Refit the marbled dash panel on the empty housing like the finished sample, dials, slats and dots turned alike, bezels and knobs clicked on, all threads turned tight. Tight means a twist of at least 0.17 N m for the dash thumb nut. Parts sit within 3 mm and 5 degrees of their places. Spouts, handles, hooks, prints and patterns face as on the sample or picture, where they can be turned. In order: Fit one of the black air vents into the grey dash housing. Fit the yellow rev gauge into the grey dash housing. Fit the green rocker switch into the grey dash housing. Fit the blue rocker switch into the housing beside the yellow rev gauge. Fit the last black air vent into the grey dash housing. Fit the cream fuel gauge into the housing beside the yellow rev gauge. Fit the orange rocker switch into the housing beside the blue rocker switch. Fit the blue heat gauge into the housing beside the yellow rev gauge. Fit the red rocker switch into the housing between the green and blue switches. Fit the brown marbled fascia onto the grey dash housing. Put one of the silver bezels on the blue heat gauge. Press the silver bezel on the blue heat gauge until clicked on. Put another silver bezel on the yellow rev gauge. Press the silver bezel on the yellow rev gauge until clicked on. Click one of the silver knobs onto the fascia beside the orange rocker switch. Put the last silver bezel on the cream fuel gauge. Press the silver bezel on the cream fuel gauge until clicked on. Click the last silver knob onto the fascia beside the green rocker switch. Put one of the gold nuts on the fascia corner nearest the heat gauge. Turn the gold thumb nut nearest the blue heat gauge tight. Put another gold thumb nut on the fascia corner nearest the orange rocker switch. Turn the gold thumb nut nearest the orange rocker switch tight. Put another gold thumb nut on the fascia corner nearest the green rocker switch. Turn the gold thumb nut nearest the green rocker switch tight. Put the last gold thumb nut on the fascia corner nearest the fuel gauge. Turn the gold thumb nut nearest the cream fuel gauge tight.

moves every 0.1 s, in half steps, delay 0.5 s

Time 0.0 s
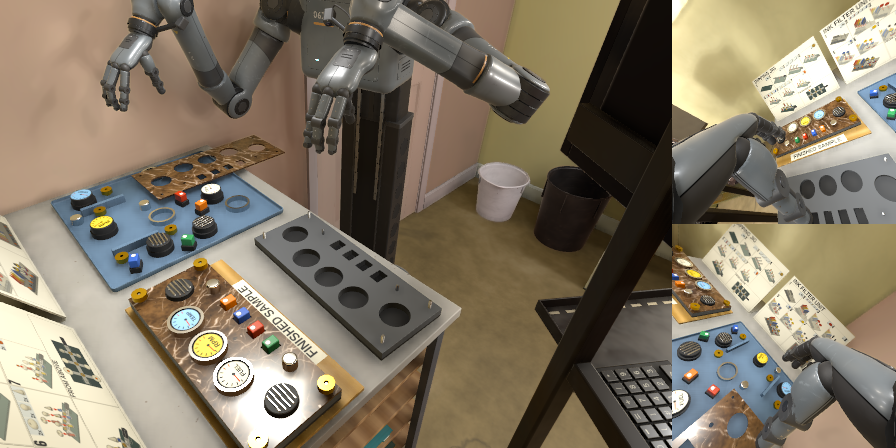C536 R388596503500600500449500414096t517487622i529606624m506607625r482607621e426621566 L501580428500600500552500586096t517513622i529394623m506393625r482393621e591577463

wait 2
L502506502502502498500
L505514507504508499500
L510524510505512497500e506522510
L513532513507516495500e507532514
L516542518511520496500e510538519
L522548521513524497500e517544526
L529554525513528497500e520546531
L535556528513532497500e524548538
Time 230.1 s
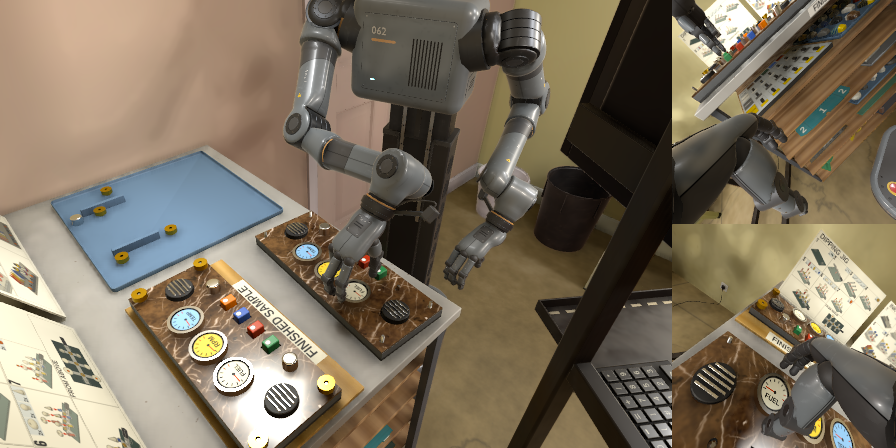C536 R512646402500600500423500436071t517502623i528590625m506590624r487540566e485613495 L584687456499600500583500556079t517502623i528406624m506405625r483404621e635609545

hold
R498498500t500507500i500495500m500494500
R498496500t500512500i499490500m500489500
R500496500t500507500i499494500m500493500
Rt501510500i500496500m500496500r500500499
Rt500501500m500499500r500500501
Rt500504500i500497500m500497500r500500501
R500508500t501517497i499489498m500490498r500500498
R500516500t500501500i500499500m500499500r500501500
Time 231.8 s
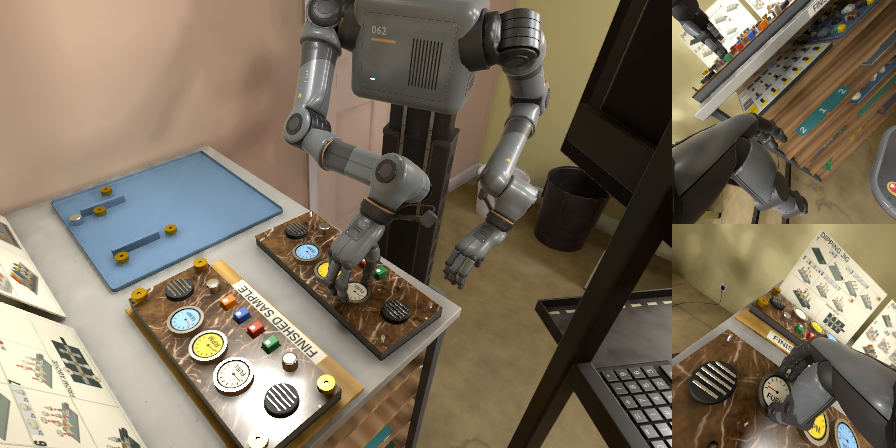C536 R512648402500600499423499436042t517519623i526579625m506576623r487541566e485613496 L584687456499600500583500556079t517502623i528406624m506405625r483404621e635609545

Rt500490501m500504502
Rt500493500
Rt500502499
R500506502t500504499
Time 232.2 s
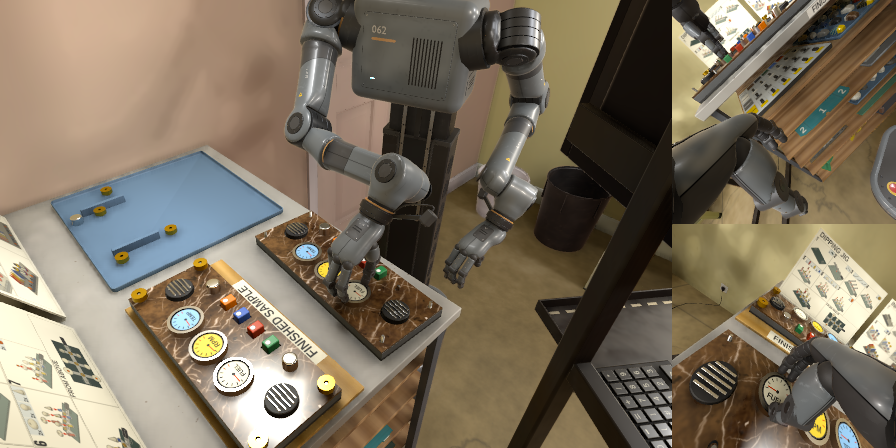C536 R512649402501600499423500436042t517520623i526579625m506576624r487540566e486613496 L584687457499600500583500556079t517502623i528406624m506405625r483404621e635609545

Rt500504500
R498504500502500498500t500504500i500497500m500498500
R497496503504500499500t500505500m500497500
R496488507t501515498i499493499m500492498r500500498
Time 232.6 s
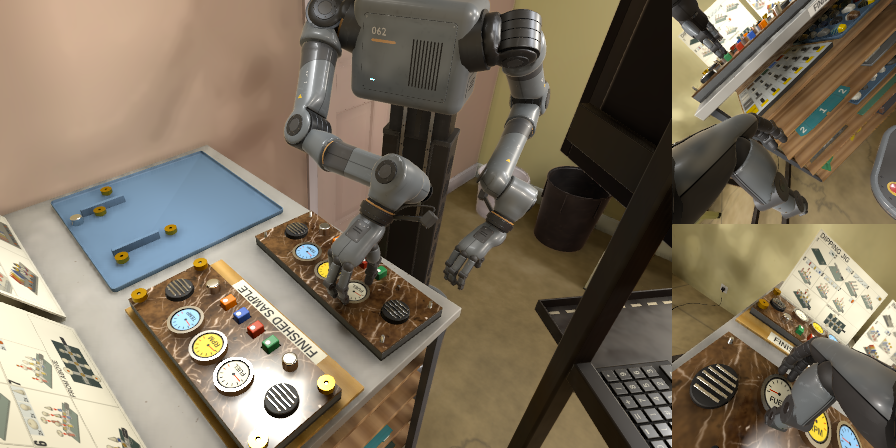C536 R512648401500600498423499436051t517511624i526578625m506578625r487540566e486613496 L584687456499600500583500556079t517502623i528406624m506405625r483404621e635609545

R492476507502500500500t502524495i499488498m500488497r500500497
R481472510t500498500i500501500m500501500r500500501
R459474518
R433480524e443502524
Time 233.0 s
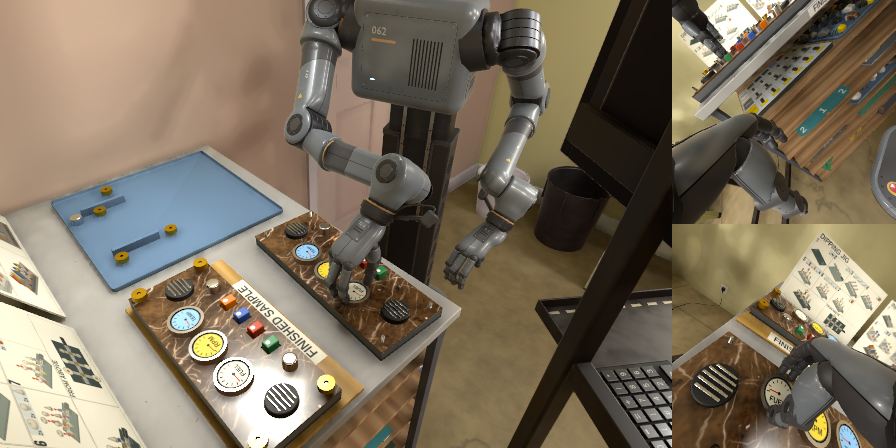C536 R512648401500600499423500436045t517516624i526577625m506578625r487540566e486613496 L584687456499600500583500556079t517502623i528406624m506405625r483404621e635609545

R406490534e416498535
R388496543e423510552
R381500545
R381500545
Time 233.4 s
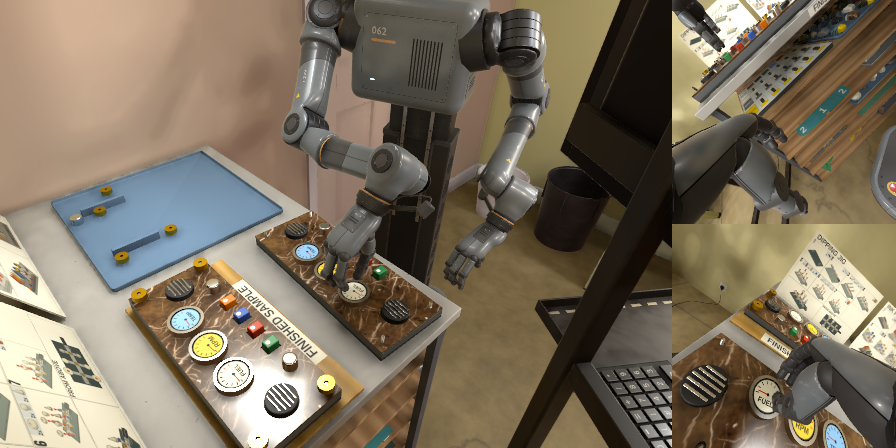C536 R509643403500600500423500436027t518528622i526571624m506571624r487540565e484613496 L584687456499600500583500556079t517502623i528406624m506405625r483404621e635609545

R383500546
R381500545e440496567
R379500545e444490567
R381500545e450488567
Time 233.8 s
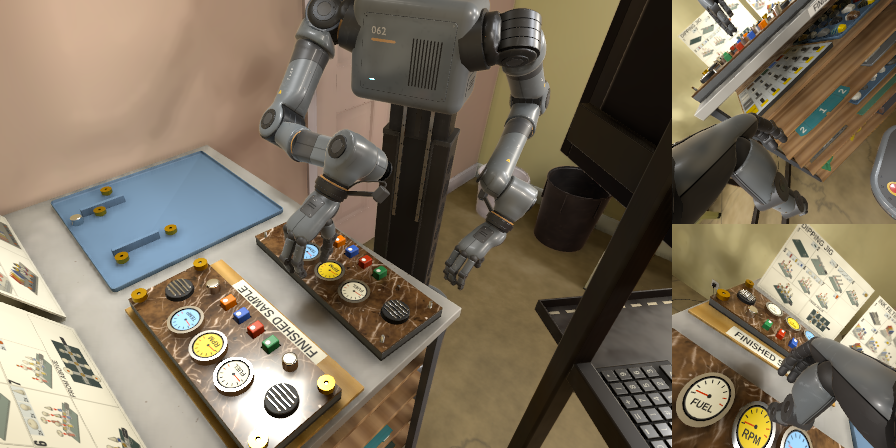C536 R488641411500600500423501436040t517519623i526575624m506576624r487540567e469614504 L584687456499600500583500556079t517502623i528406624m506405625r483404621e635609545

R381500545e457486566
R381500545e459484563
R383500546e464480560
R383500546e469478557
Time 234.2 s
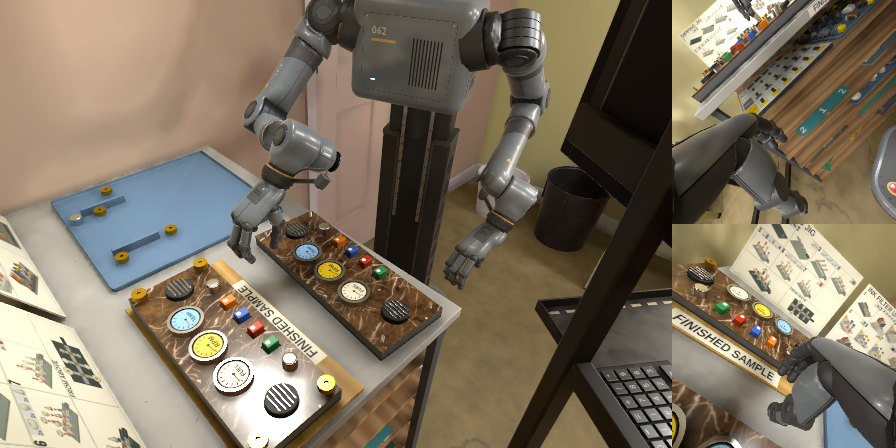C536 R463641421501600500423501436040t517519623i526575624m506576624r487540567e457616519 L584687456499600500583500556079t517502623i528406624m506405625r483404621e635609545

R381500545e472474551
R381500545e475474546
R381500545e477474540
R383500546e478474534
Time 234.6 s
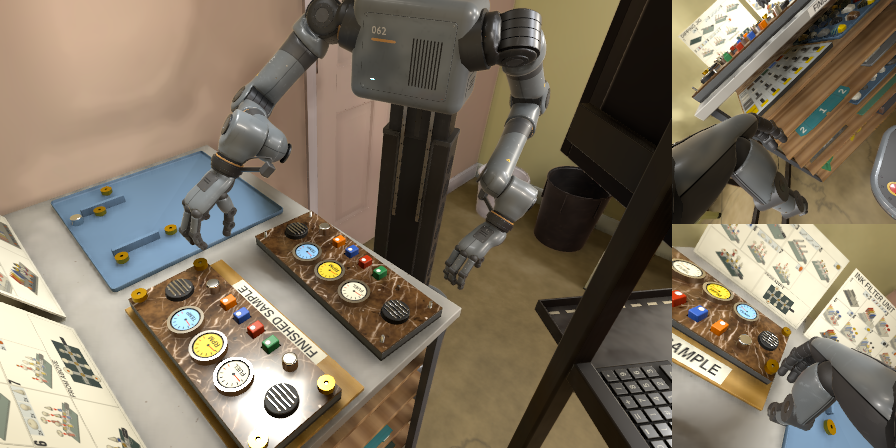C536 R437641431501600501423501436040t517519623i526575624m506576624r487540567e447613534 L584687456499600500583500556079t517502623i528406624m506405625r483404621e635609545

R383500546e482474527
R381500545e484472519
R381500545
R384500544
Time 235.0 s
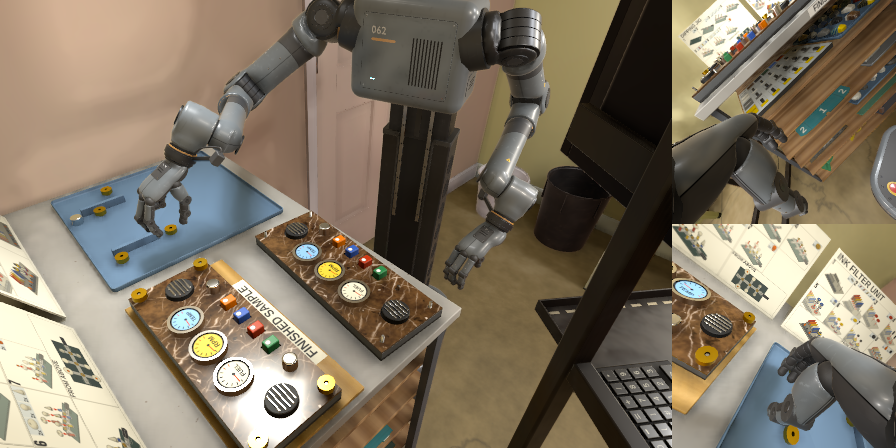C536 R412641441501600501423501436040t517519623i526575624m506576624r487540567e441608545 L584687456499600500583500556079t517502623i528406624m506405625r483404621e635609545

R388500543
R392500542
R402502538
R417508533
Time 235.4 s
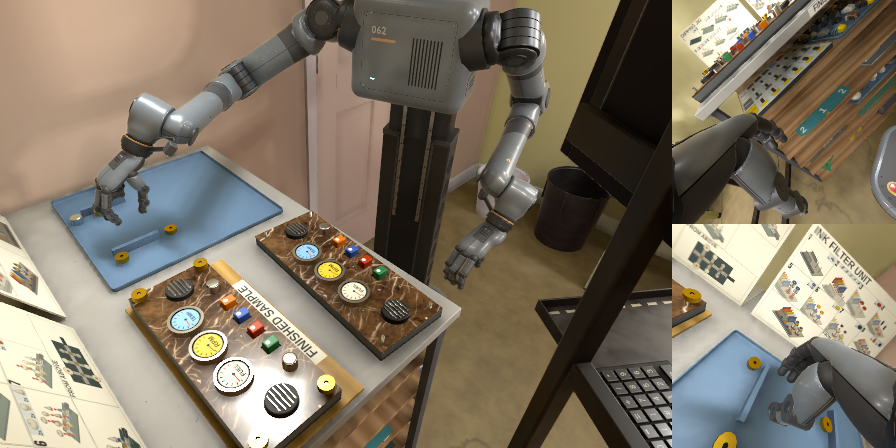C536 R386641451501600501423501436040t517519623i526575624m506576624r487540567e436602551 L584687456499600500583500556079t517502623i528406624m506405625r483404621e635609545

R435514525
R453522518
R469530511
R482534506
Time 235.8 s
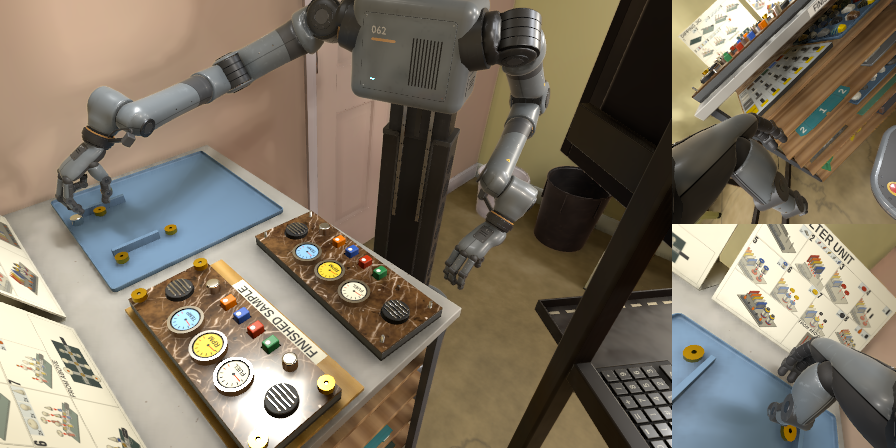C536 R362642460501600501423501436040t517519623i526575624m506576624r487540567e433596549 L584687456499600500583500556079t517502623i528406624m506405625r483404621e635609545

R491532502
R498524502
R502514500
hold
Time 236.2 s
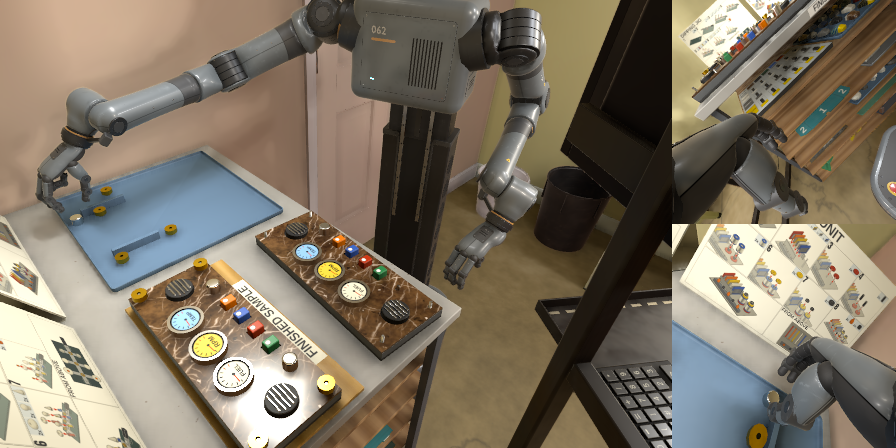C536 R349645465501600500423501437040t517519623i526575624m506576624r487540567e432593543 L584687456499600500583500556079t517502623i528406624m506405625r483404621e635609545

R500500500
hold
hold
hold
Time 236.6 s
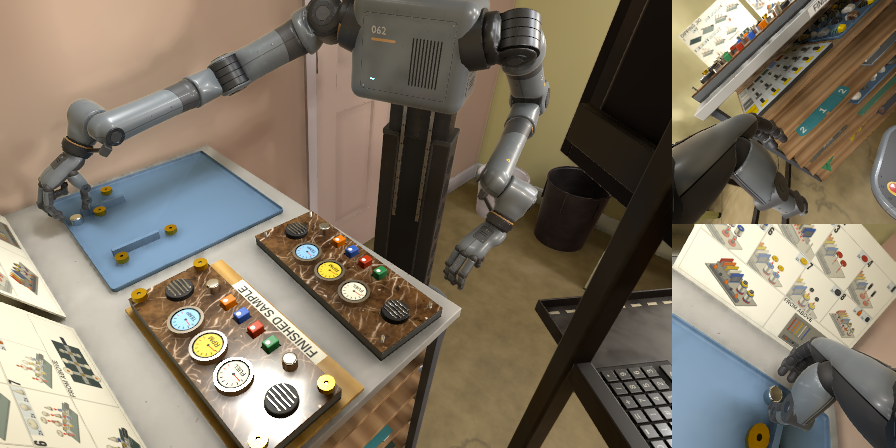C536 R347651466501600500423501437040t517519623i526575624m506576624r487540567e433595540 L584687456500600500583500556079t517502623i528406624m506405625r483404621e635609545

hold
R502500502
hold
hold
R500498500
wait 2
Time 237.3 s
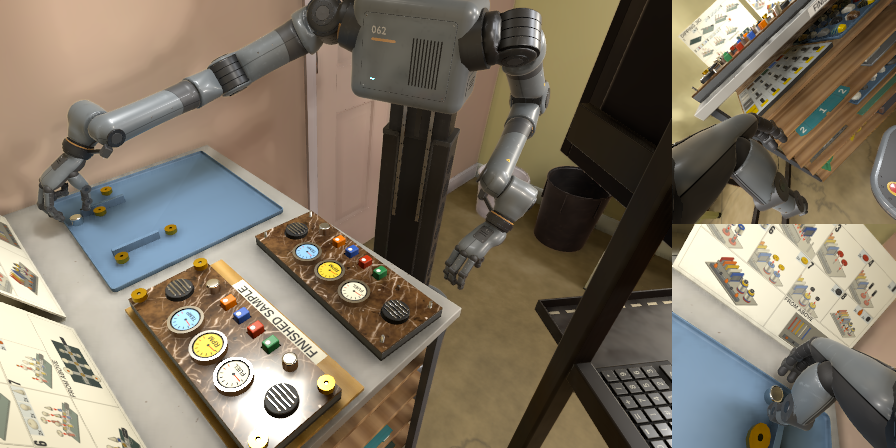C536 R347651465500600500423501437040t517519623i526575624m506576624r487540567e433595540 L584687456499600500583500556079t517502623i528406624m506405625r483404621e635609545

R500510500t500504500i500496500m500496500
R498520502t500505500m500495500
R498524502i500496500
R500518500t500503500i500496500m500495500
R502510498t500503500i500496500m500495500
R502506500t500503500i500496500m500495500
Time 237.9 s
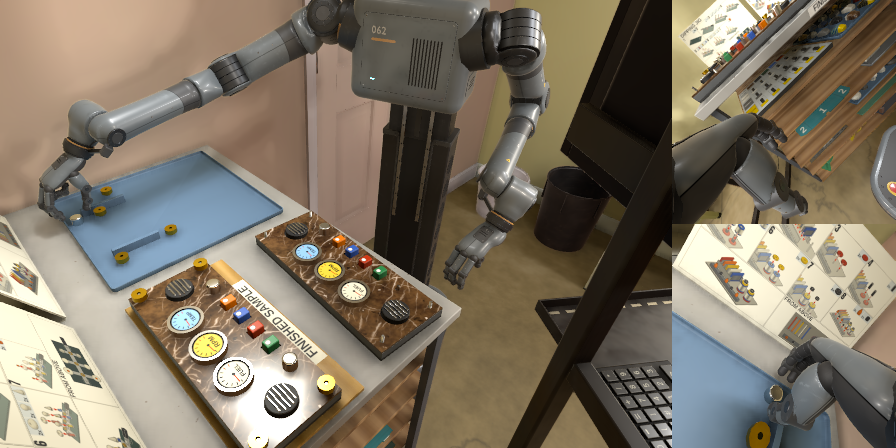C536 R347651466500600500423501437040t517519623i526575624m506576624r487540567e433595540 L584687456499600500583500556079t517502623i528406624m506405625r483404621e635609545

Rt500503500i500496500m500495500
Rt500503500i500496500m500495500
Rt500503500i500496500m500495500
Rt500499500i500496500m500498500 L500500500
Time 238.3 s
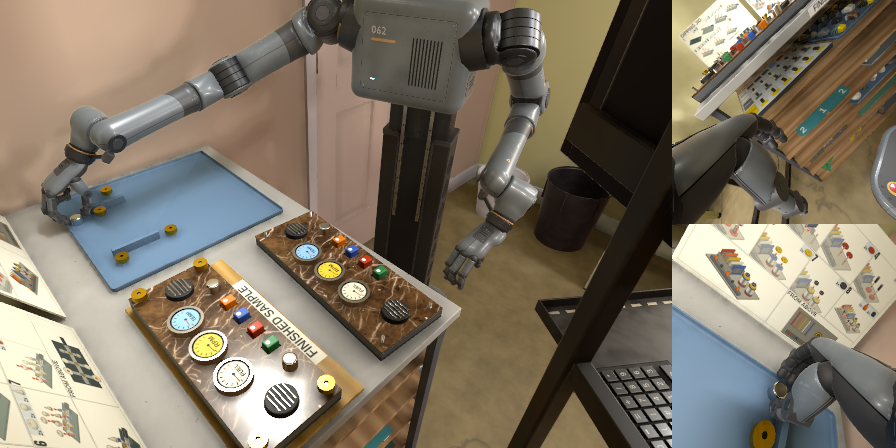C536 R346655466500600500423500437030t517524623i526570624m506570624r487540567e433596539 L584687456500600500583500556079t517502623i528406624m506405625r483404621e635609545

Ri500496500m500501500
Rt500506499i500499500m500497499r500500499
Rt501518496i500495498m500492497r500500497
Rt502519495
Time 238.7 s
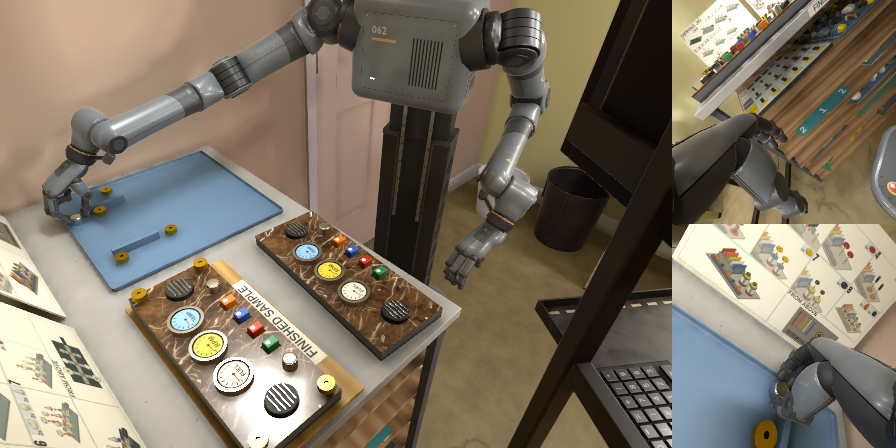C536 R347656466500600500423500437022t517527623i525566624m506564625r487540567e433596539 L584687456499600500583500556079t517502623i528406624m506405625r483404621e635609545

Rt502518494i499493497m500491496r500500497
Rt502518494i499491497r500500497
Rr500500497
Rr500500497
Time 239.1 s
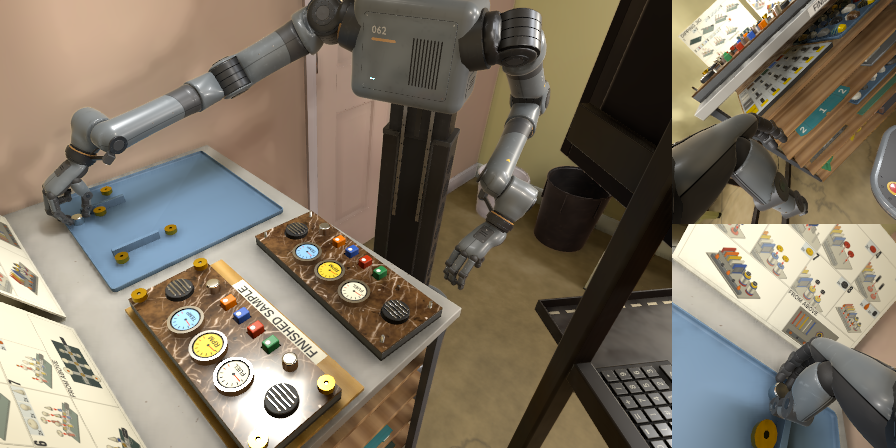C536 R347656466500600500423501437021t517526623i525563625m506563625r487540567e433596538 L584687456499600500583500556079t517502623i528406624m506405625r483404621e635609545

R500494500r500500497
R500488500
R500478500r500501497
R502466500
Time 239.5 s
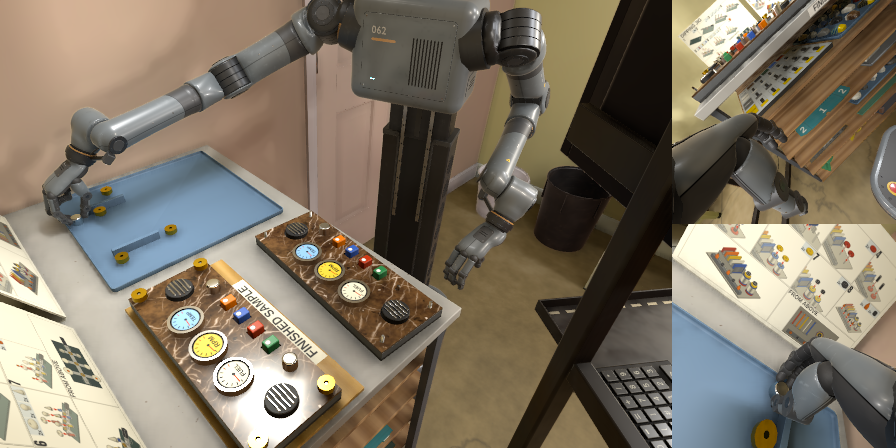C536 R347656466500600500423501437017t517529623i525564624m506562624r487540563e433596538 L584687456499600500583500556079t517502623i528406624m506405625r483404621e635609545

R507452497
R515446497r500501499
R533454491
R551470485e498500536
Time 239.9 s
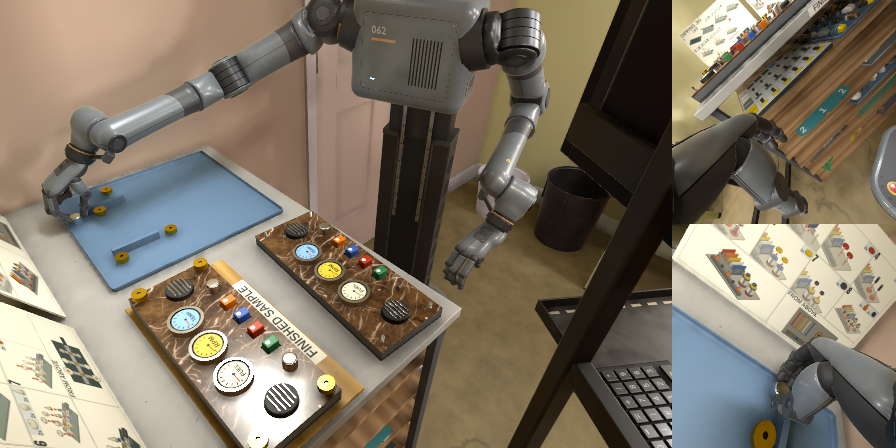C536 R347655466500600500423500437017t517529623i525564624m506562624r487540559e433596539 L584687456500600500583500556079t517502623i528406624m506405625r483404621e635609545

R568484478t502519494m500490495r500501500
R579490475t502521493i499489497m500488495
R592496471t502524491i499488496m500487494
R602498467t503525491i499487496
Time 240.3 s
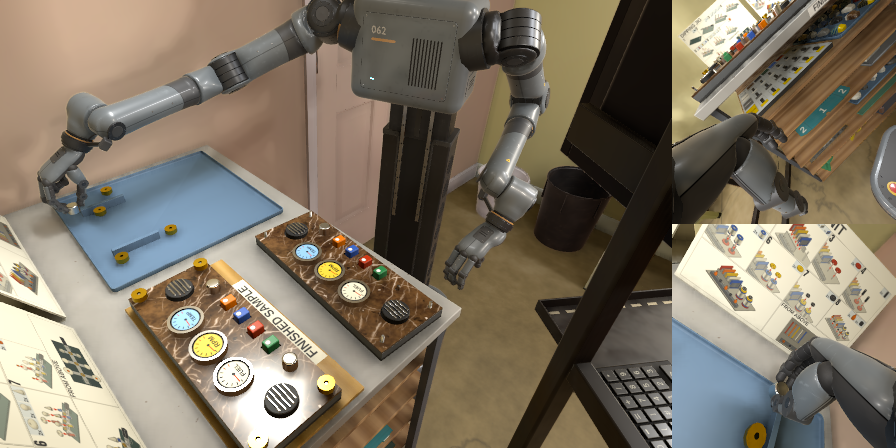C536 R348646465500600500423500437017t517529623i525564624m506562624r487542557e432594543 L584687456500600500583500556079t517502623i528406624m506405625r483404621e635609545

R610500465
R617500462
R619502463
R619500463e514522493
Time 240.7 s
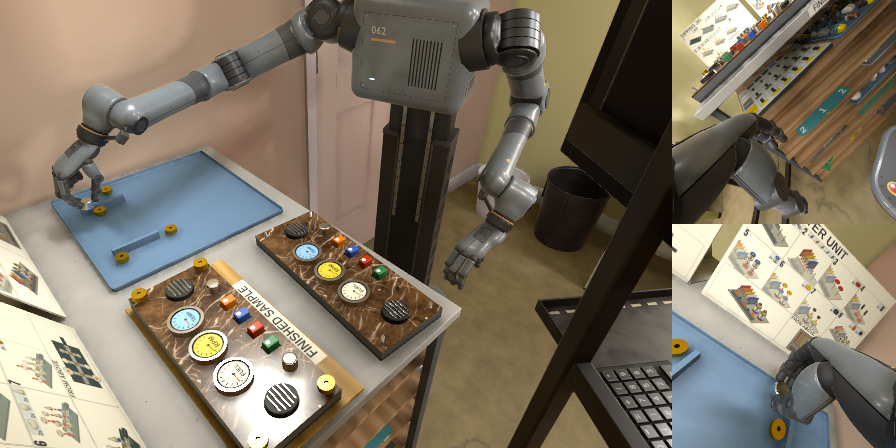C536 R362641461500600500423500437017t517529623i525564624m506562624r486543557e433596551 L584687456500600500583500556079t517502623i528406624m506405625r483404621e635609545

R619500463e514520485
R619500463e516524475
R619500463e520528467
R619500461e521528460
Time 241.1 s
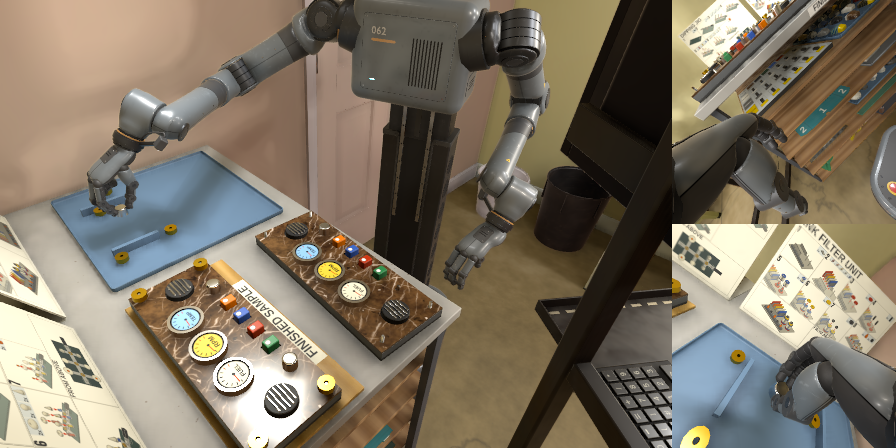C536 R386641454500600500423500437017t517529623i525564624m506562624r486543557e436601554 L584687456500600500583500556079t517502623i528406624m506405625r483404621e635609545

R619500461e523526454
R619500463
R619500463
R619500461
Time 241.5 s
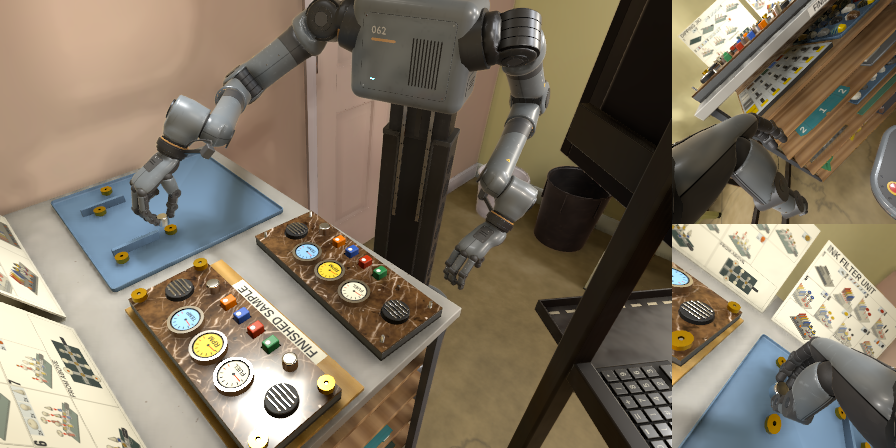C536 R411641446500600500423500437017t517529623i525564624m506562624r486543557e440606551 L584687456500600500583500556079t517502623i528406624m506405625r483404621e635609545

R619500461
R619500463e541516433
R619500463e544510432
R619500463e552508432
